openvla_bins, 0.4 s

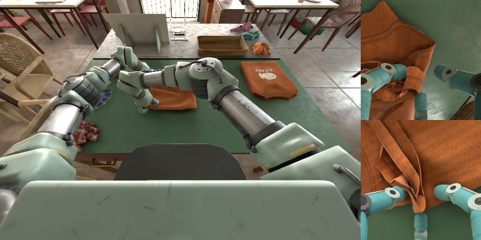R -175 -82 676, 5 24 97, 51 83 -23, 39, tips 0 -28 147, 24 14 147, -24 14 147. L -190 -274 790, 28 10 96, -59 -77 26, 40, tips 0 28 147, 24 -14 147, -24 -14 147. Base. Head 0 58. Camera 1371, 0 -53 -85

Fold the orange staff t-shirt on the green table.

117 128 129 124 117 134 75 128 127 128 129 128 128 127 128 128 119 129 129 128 116 135 75 128 128 128 128 128 128 127 128 128 128 128 128 128 128
